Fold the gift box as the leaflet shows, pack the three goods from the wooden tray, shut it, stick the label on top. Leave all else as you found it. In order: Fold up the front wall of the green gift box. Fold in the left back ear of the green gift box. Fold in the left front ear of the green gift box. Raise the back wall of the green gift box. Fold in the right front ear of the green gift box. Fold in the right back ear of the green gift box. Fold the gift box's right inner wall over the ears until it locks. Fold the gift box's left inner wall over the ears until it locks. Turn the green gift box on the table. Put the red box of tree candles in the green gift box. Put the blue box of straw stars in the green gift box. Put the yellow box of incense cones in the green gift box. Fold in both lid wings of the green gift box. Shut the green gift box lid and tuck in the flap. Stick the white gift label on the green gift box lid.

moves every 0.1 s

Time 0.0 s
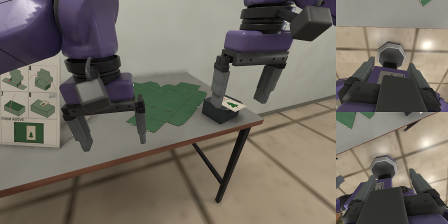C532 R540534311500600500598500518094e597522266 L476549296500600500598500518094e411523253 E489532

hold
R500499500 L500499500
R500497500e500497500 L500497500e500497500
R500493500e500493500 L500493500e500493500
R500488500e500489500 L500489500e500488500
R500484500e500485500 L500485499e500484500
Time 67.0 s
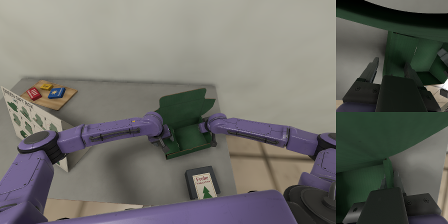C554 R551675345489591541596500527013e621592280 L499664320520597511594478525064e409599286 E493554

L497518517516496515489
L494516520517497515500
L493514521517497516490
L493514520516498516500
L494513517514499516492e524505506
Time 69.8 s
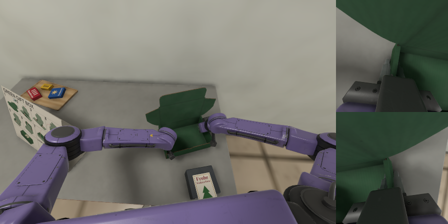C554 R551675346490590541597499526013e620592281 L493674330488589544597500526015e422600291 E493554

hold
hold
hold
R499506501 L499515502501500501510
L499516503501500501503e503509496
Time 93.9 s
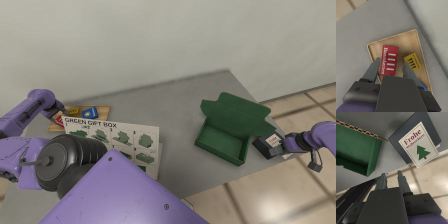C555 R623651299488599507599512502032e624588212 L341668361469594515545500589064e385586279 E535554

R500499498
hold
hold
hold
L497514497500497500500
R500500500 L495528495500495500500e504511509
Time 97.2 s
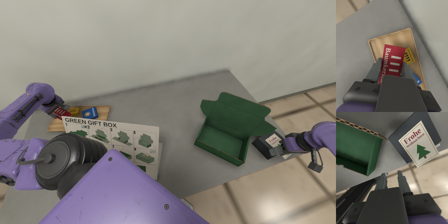C554 R623651299488599507599512502032e625588212 L348658362470594516545500589055e383583275 E535554

L569474518500513500500e498491498
L573476519500514500500e499493503
L575476519500514500500e500494509
L575476520500515500500e501494514
L575476520499515500500e502494520
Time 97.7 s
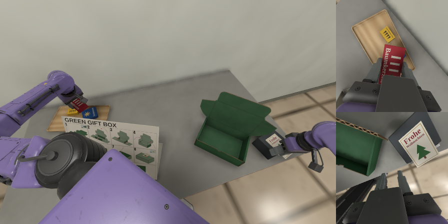C555 R623650299488599507599512502032e625588212 L378647370473594522562500578055e383579276 E535554

L575477519499515499500
L574478517500514499500
L575479514500514499500
L575482511500514500500
L575484507500515500500
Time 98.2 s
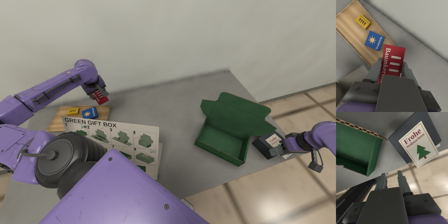C555 R623650299488599507599512502032e625588212 L411637377478594527578500563055e385576288 E535554

L576487503500515500500
L576490499500515500500
L577493495500514500500
L577495491500514499500
L578497487500514499500
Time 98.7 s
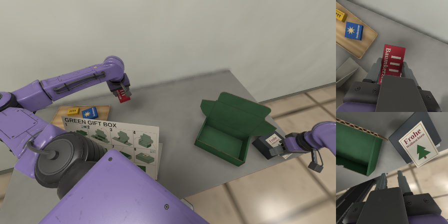C555 R623650299488599507599512502032e625588212 L443633376484594531589501545055e391573303 E535554

L578498486500515499500
L578499485500515500500
L578499485500515500500
L578499485500514500500
L578499485500514499500
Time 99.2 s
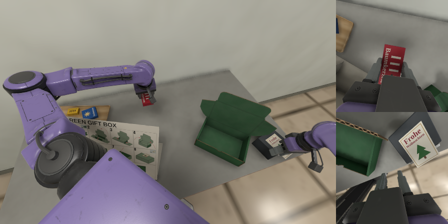C555 R623650299488599507599512502032e625588212 L477633370491594533597501525055e405570321 E535554

L578499484500514499500
L577500484500514499500
L576501483500514499500e557493530
L574503481500514499500e558497525
L572506479500514499500e558500520
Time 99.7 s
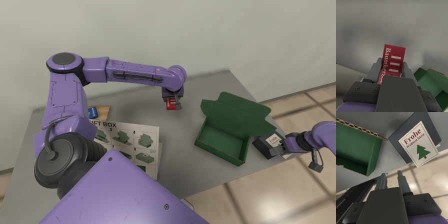C555 R623650299488599507599512502032e624588212 L510633363498594534600500504055e429566336 E535554

L569509477500514500500e560504516
L567512475500514500500
L564515472500514499500
L562519470500514499500e555510503
L559521468500513499500e554513499
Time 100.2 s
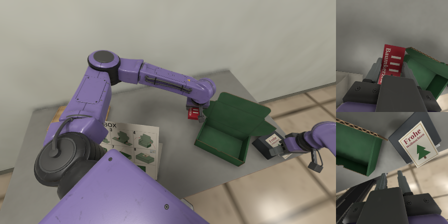C555 R623651299488599507599512502032e624588212 L538639352505594534599501484055e455568340 E535554

L557523467500513499500e553516495
L556524466500513499500e553518491
L556524466500513499500e551518488
L556524465500513499500e550519484
L555525466500513499500e550521480
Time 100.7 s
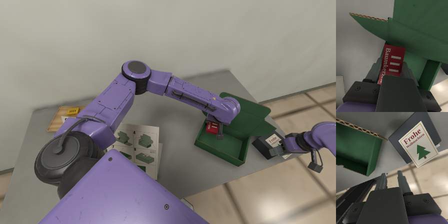C555 R623651299488599507599512502032e624588212 L563650337511594532594501465055e478575336 E535554

L554525467500512499500e549520476
L550527469500511499500e543523474
L536531478500508499500
L521536487500505499500
L508541496
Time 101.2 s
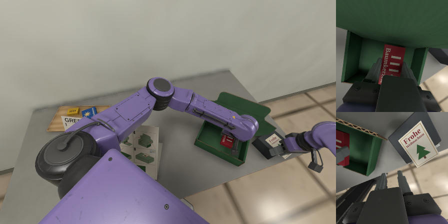C554 R623651299488599507599512502032e624588212 L582662325516594530588500452055e495584327 E535554

L502543500e507524488
L500542502e503523489
L499539502e503522489
L498529503
L498518502
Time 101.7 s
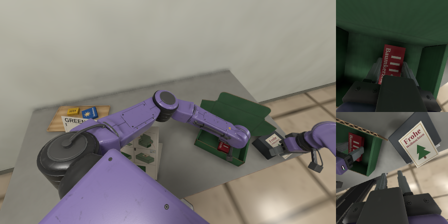C555 R623651299488599507599512502032e624588212 L583679324517594530588500452055e498594321 E535554

L499508501
hold
hold
L499501501500500500500
hold
L500500500
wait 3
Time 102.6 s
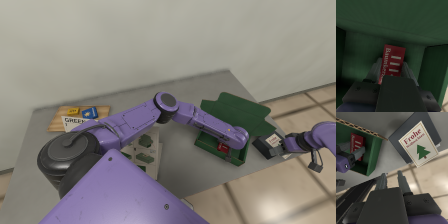C555 R623651299488599507599512502032e624588212 L583681325517594530587500451055e498594321 E535554

hold
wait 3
L500500500500500500511
hold
hold
L500486500
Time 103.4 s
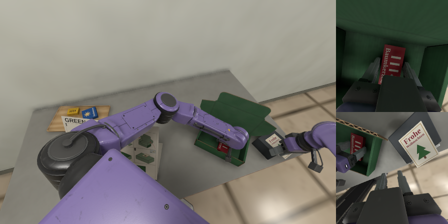C555 R623651299488599507599512502032e624588212 L583681324517594530587500451066e498594321 E535554

L499464500500500500528
L498444502e490471518
L495436504e486467520
L481442512499497500500e475469524
L462453524498493500500e460470529
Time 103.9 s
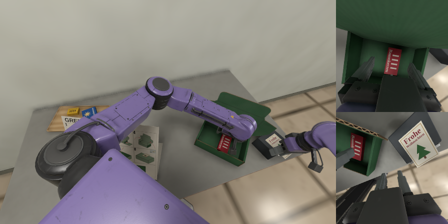C554 R623651299487599507599512502032e624588212 L579659327517594530588499453094e493583328 E535554

L445462534497490500500e447473531
L435467540497489501500e436476529
L432469542497488501500e434479523
L431470542497488501500e431481517
L431471540497487500500e431482511
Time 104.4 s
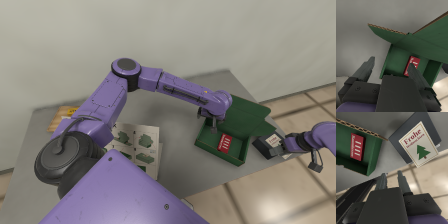C555 R623651299488599507599512502032e624588212 L552645344512595528595497468094e468573339 E535554

L430473539497488500500e431485505
L429475537497488501500e431487498
Re500499500 L427479535496488501500e432490493
L424483531496487501500e433495487
L422487527497487501500
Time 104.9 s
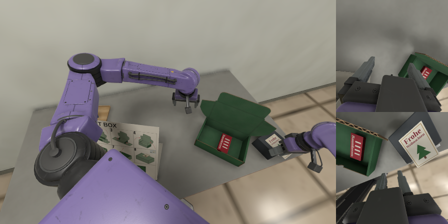C555 R623651299488599507599512502032e624588212 L521636359508597525599496486094e438569338 E535554

L420491524497488501500
L418495520497488500500
L417498518497488500500
L416500516497488500500
L416501516496488501500
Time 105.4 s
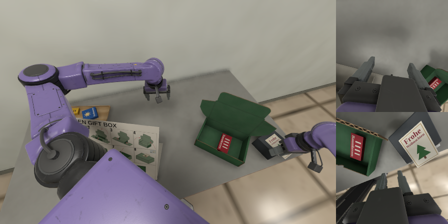C555 R623651299488599507599512502032e625588212 L487634367504597522600495503094e410569325 E535554

L416501515496487501500
L415501515496487501500
L415501515497488501500
L415502515497488500500
L417503514497488500500
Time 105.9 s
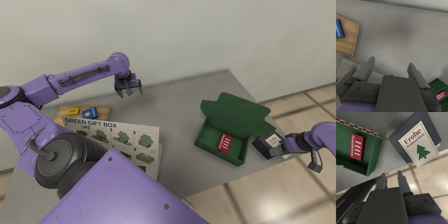C555 R623651299488599507599512502032e624588212 L451634374501598518598496521094e393573307 E535554

L419506512497488500500e483503469
L423509510497489501500
L426514508497489501500
L430519506497489501500
L434525503498489500500
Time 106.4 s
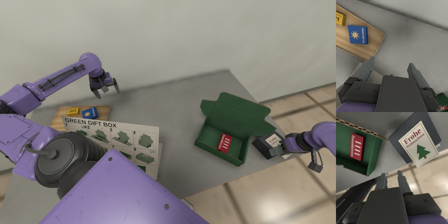C555 R623651299488599507599512502032e624588212 L419639378498599513593497537094e387574295 E535554

L438530500498490500500
L441534497498490500500
L444536495498490501500
L445538494498490501500
L445539495498490500500
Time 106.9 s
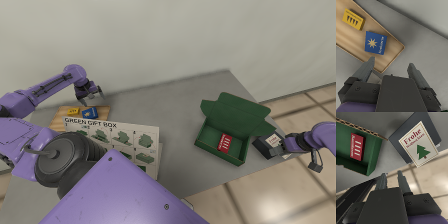C555 R623651299488599507599512502032e624588212 L394655377496600509586499551094e386575292 E535554

L445539495498491500500
L446539495498491500500
L458530496498493501500
L475517497
hold
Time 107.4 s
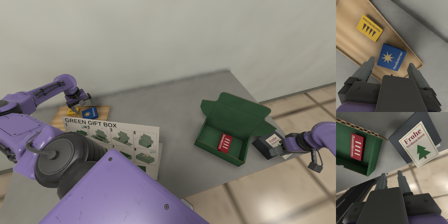C555 R623651299488599507599512502032e625588211 L376668375496600505580500560094e389576297 E535554

hold
L500499500
hold
hold
L501505500500502500500
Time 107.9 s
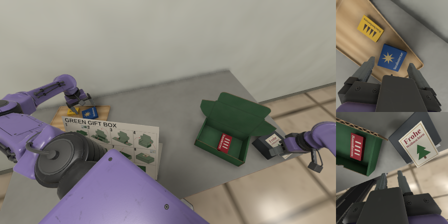C555 R623651299488599507599512502032e625588212 L375668375495600505580500560094e388576297 E535554

L502513499500507500500
L502520498500511500500
L502523497500514500500
L502525498500511499500
L502526499500507499500
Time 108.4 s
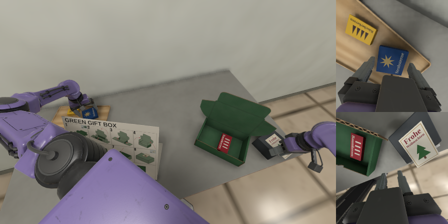C555 R623651299488599507599512502032e625588212 L376677374497600506588500547094e390577301 E535554

L500521500
L500512500
hold
L500501500501500500497
L500500499500500500496
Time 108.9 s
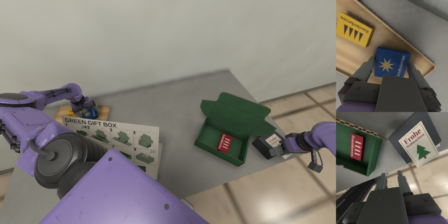C555 R623651299488599507599512502032e624588212 L376681375497600506589500546090e392577305 E535554

hold
L500500500500500500497
hold
L500500500500500501497
hold
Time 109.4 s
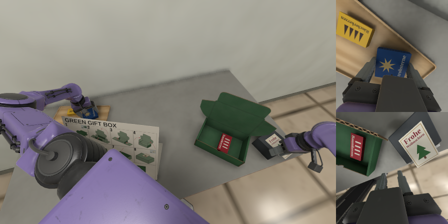C555 R623651299488599507599512502032e624588212 L376681375497600506589500546084e392577305 E535554

L500499500500500500497
hold
L500500500
hold
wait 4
L500499499
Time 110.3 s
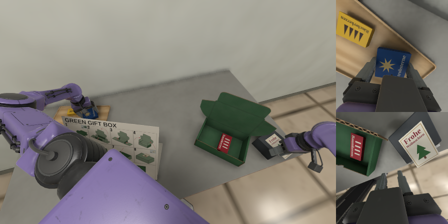C555 R623651299488599507599512502032e624588212 L376681374497600506589500546083e392577305 E535554

hold
hold
hold
L501479500
L502458500
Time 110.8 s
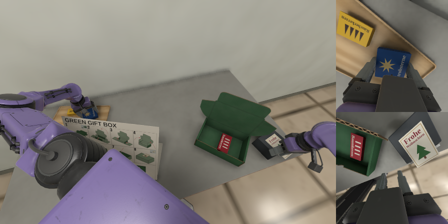C555 R623651299488599507599512502032e624588212 L377680374497600506589500546083e391577303 E535554

L505442500500502500500
L511440500500505501500
L526445502500511501500e491498478
L542451505500517501500e495500487
L556457507500522500500
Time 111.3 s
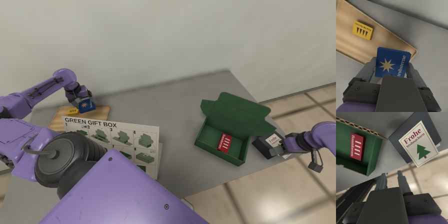C554 R623651299488599507599512502032e625588212 L384656375497600507593500536083e386576291 E535554

L564460507500525500500
L568463506499527500500
L570466504499528500500
L572471502499528500500
L572475499500528499500
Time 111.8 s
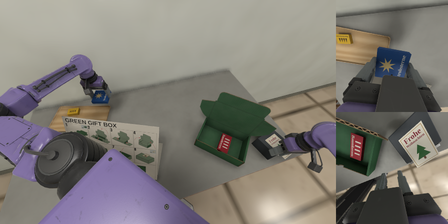C555 R623651299488599507599512502032e624588212 L413641377500600507600501497083e387575294 E535554

L573480496500527499500
L574484493500527499500
L575490490499527500500
L576494488499527500500
L577497486500527500500
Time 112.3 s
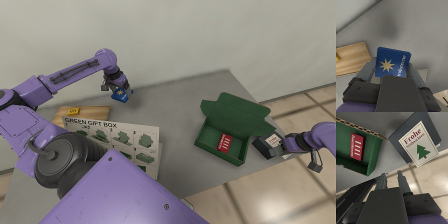C555 R623651299488599507599512502032e624588212 L445634374502600506591500458083e392573305 E535554

L577498485500527499500
L577499484500527499500
L577499484500527499500
L577499484500527500500
L577499484500527500500e543494539
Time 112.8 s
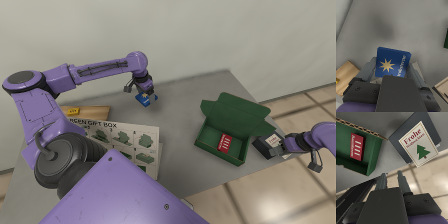C555 R623651299488599507599512502032e625588212 L478634368505600505567500425083e405569321 E535554

L577499484500527500500
L577500484500527499500
L575502483500527499500
L572505481500527499500e558498526
L569509478500526499500e557502521
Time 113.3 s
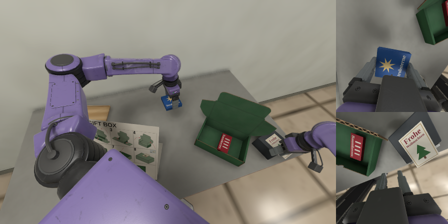C555 R623651299488599507599512502032e624588212 L510634360506600502531500405083e428567335 E535554

L566512476500526499500e555506516
L563516474500525499500e556510513
L560520472500525499500e555511509
L557524469500525499500e554514504
L554529467500524499500e552519500
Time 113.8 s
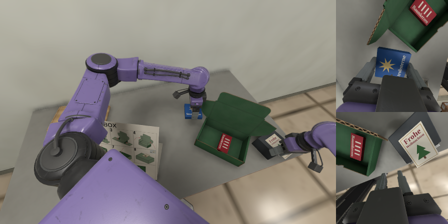C555 R623651299488599507599512502032e624588212 L538642349506600499494500400083e452570340 E535554

L552531466500524499500e551522496
L550532466500524499500e550521493
L548533466501523499500e551522489
L545534468501521499500e548523486
L534536476501516499500e538523486
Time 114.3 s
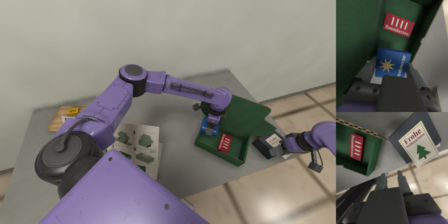C555 R623651299488599507599512502032e624588212 L559655334506600497459500409083e475579337 E535554

L521540485500510500500e526526486
L509543495
L502545499
L499544502
L499540502501500499500
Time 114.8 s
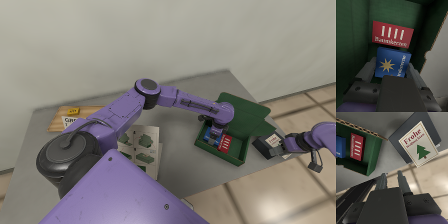C555 R623651299488599507599512502032e624588212 L565673329505600496451499413083e483590332 E535554

L499529502e503517494
L499518501
L499508501
hold
hold
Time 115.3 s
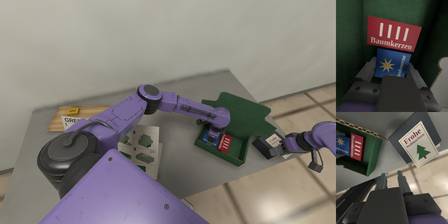C555 R623650299488599507599512502032e624588212 L565681330506600497451500413083e484594330 E535554

L500500500
hold
L500500500500500500511
hold
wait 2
L500496500
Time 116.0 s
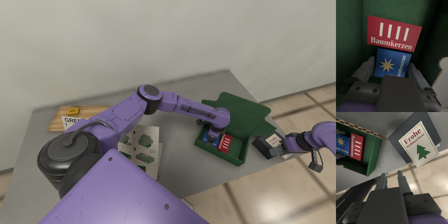C555 R623650299488599507599512502032e624588212 L565681330506600497451500413094e484594330 E535554

L500477500
L500454500500500500497e491477511
L497439501500499500500e488470514
L492435505500497500497e482467515
L476442517500491499500e466466518
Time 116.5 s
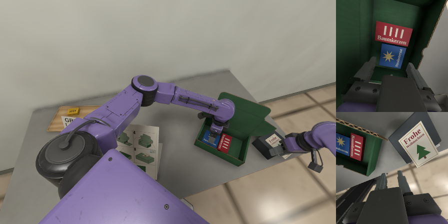C554 R623651299488599507599512502032e624588212 L564664331507600497452501412088e480585334 E535554

L459450529501485498497e450469519
L446457539502481497500e437474516
L440460542502479497497e433475511
L437463542502478497500e430479504
L435467540502477497497e431482499
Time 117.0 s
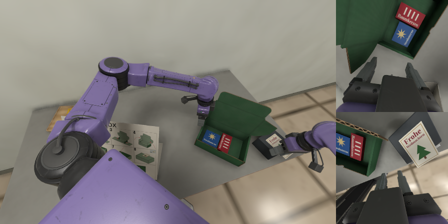C555 R623650299488599507599512502032e625588212 L543644345511599503477505403082e455572340 E535554

L433471537502477497500e431487492
L431476534502478497500e432491486
L427482530502478497500e431495479
L424486528502478497500e432498473
L420492524502477497500
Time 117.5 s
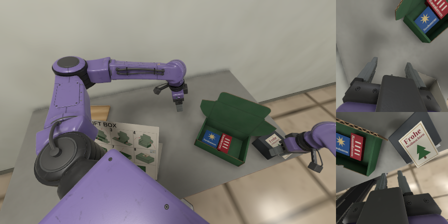C555 R623651299487599507599512502032e624588212 L513635360515598510510509401079e425569334 E535554

L419496521502477497500
L417499518502477497500
L417500518502478497500
L416500518502478497500
L415501517502478497500
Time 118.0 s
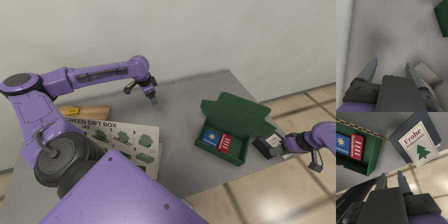C555 R623650299488599507599512502032e625588212 L479633369515597518542510410079e399571315 E535554

L415501518503477497500
L416501517503477497500e472502452
L417502517502478497500e478502455
L418503516502478497500
L419506514502478497500
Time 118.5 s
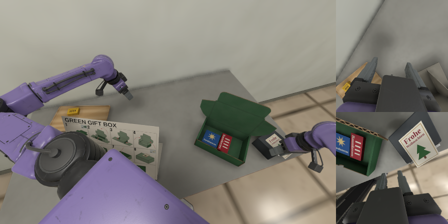C555 R623650299488599507599512502032e625588212 L443634376513596526570510429079e387573294 E535554

L421510511503478497500
L422515509503479498500
L424519506503479498500
L425523504502479497500
L427527502502479497500
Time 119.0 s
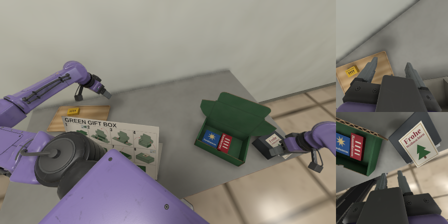C555 R623651299488599507599512502032e625588212 L409640380508594533589508455079e383575282 E535554

L428530500502480497500
L429531499503480497500
L429531498503480497500e500510496
L429531498503480497500e502514500
L429532498502479498500
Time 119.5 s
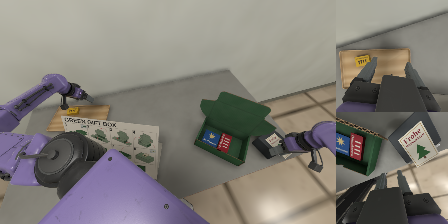C555 R623650299488599507599512502032e625588212 L378654380502593538599504484079e383578279 E535554

L429532499502479498500
L429533499502479498500
L433530499502481497500
L453520500502487498500
L476509500
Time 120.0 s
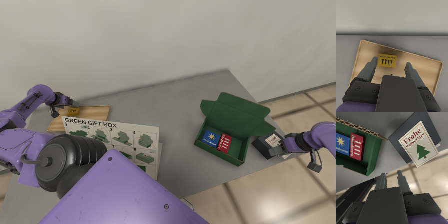C555 R623651299488599507599512502032e625588212 L350668379496592539599500512079e386585288 E535554

hold
hold
hold
L500500501
hold
